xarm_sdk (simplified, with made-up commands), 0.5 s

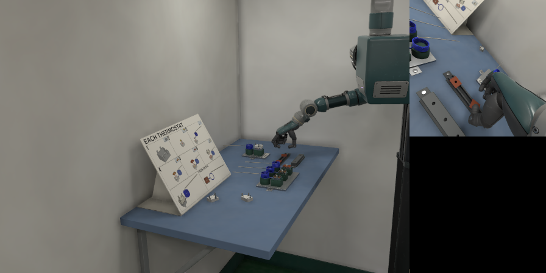R 367 -371 52, 3 1 -100, 100 5 3, 20, tips 17 22 107, 17 72 108, 6 43 74, -10 41 66, -21 39 59. Base. Camera 365 1502 642, 19 -94 -27, -98 -19 -5
arm.set_servo_cartesian([366.5, -371.3, 52.1, 178.5, -0.3, 93.1])
arm.set_gripper_position(180)
arm.move_thumb(17.0, 22.1, 106.6)
arm.move_index(16.7, 71.7, 107.7)
arm.move_middle(6.2, 43.3, 74.3)
arm.move_ring(-9.6, 40.5, 65.7)
arm.move_little(-21.1, 38.6, 59.0)
base.move(0.0, 0.0, 0.0)

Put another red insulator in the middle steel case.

arm.set_servo_cartesian([367.9, -392.0, 42.3, 178.8, -0.1, 86.2])
arm.set_gripper_position(181)
arm.move_thumb(17.0, 22.0, 106.6)
arm.move_index(16.8, 71.8, 107.7)
arm.move_middle(6.3, 43.5, 74.0)
arm.move_ring(-9.6, 40.6, 65.4)
arm.move_little(-20.7, 38.6, 58.5)
base.move(0.0, -0.1, 0.0)
